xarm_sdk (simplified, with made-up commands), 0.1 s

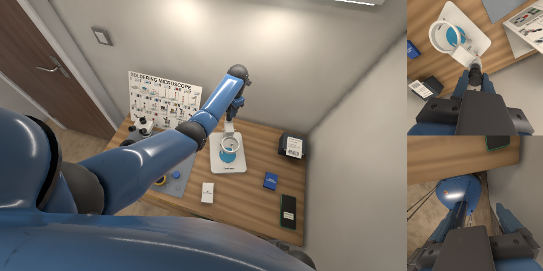R 136 -222 147, 5 0 -100, 0 -100 0, 94. L 660 63 243, -1 0 -100, 66 75 -1, 31. Base. Camera 95 20 941, 49 15 -86, 30 -95 0
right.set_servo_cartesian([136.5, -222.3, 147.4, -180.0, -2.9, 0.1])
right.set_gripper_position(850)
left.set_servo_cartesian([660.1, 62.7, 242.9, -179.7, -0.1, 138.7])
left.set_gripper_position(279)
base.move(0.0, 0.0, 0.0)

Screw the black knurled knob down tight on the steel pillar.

right.set_servo_cartesian([136.2, -222.0, 147.5, -180.0, -2.9, 0.1])
left.set_servo_cartesian([659.2, 62.5, 241.1, -179.7, 0.0, 138.7])
left.set_gripper_position(202)
base.move(0.2, 0.0, 0.0)
